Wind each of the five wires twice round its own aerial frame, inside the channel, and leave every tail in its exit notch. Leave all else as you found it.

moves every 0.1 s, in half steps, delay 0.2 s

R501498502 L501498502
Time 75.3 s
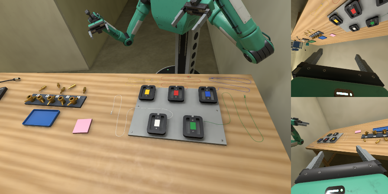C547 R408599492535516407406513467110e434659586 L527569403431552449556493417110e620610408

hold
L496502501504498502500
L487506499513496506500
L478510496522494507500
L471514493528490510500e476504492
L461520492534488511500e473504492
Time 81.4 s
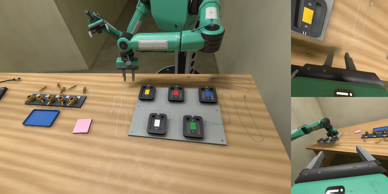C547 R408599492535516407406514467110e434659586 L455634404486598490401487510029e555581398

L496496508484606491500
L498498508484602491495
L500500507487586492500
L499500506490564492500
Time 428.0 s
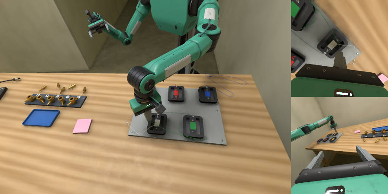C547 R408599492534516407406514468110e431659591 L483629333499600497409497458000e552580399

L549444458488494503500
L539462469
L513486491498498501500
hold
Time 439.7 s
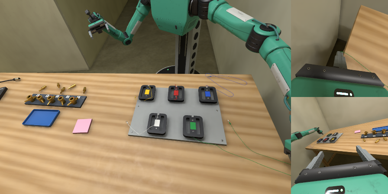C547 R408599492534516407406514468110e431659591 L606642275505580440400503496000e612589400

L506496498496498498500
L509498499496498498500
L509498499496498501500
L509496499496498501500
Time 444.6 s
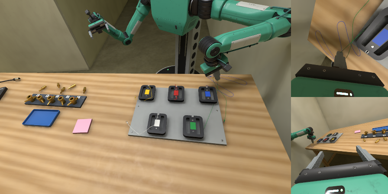C547 R408599492534516407406514468110e431659591 L572636391537593508409538482000e641583414

L497492531
L503488529504498499500
hold
hold
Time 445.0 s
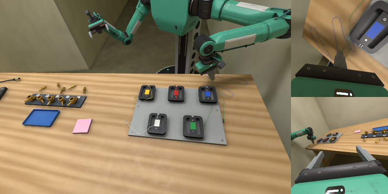C547 R408599491534516407406514468110e431658591 L568636393535594503409535479000e639582413

hold
L501494523
hold
hold
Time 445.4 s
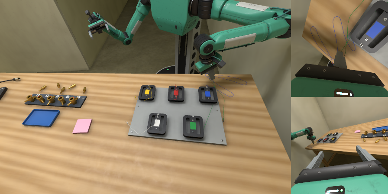C547 R408599492534516407406514468110e431658591 L568636393535594502409535479000e639582413

L517496511515502497500
L531498496521504496500
L543498486522502497500
L548502475522498500500
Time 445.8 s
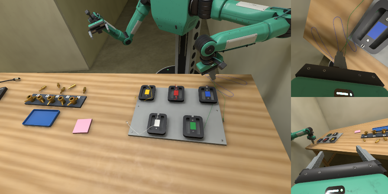C547 R408599492534516407406514468110e431658591 L570636393536593507409537482000e640582414

L551500468521496503500
L545494470521496506500
L531486482514496507500
L517482493507498507500
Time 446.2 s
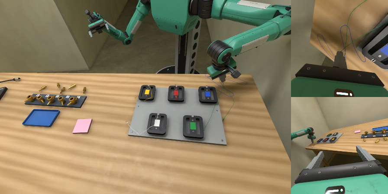C547 R408599492534516407406514468110e431658591 L581636387534591522408538487000e644582417

L507476503502498506500
L500472507501498504500
L491478511499500503500
L481488515496502501500
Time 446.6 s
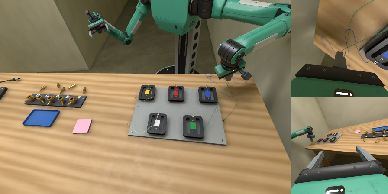C547 R408599492534516407406514468110e431658591 L584632386529592527407533487000e647581419

L468496524484502498500
L458502531473504496500
L452506532471504496500
L451510531476504497500
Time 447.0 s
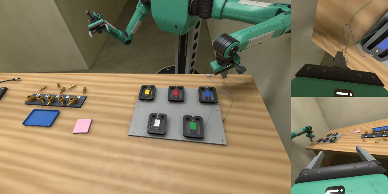C547 R408599492534516407406514468110e431658591 L579631389529594519407532485000e646581419

L461512524483504499500
L473510518488502501500
L486504512
L496500505497500499500
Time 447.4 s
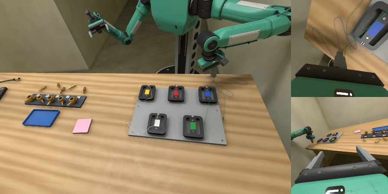C547 R408599492534516407406514468110e431658591 L569633394532595503407532483000e642582415

hold
hold
hold
hold
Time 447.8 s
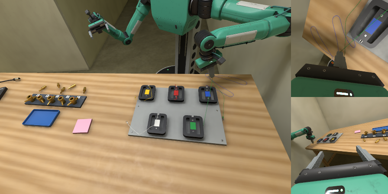C547 R408599492534516407406514468110e431658591 L568634395532595500407532482000e641582414

hold
hold
hold
hold
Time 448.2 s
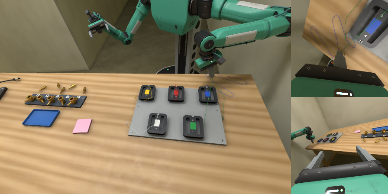C547 R408599492534516407406514468110e431658591 L568634395532595501407532483000e641582414

hold
hold
hold
hold
hold
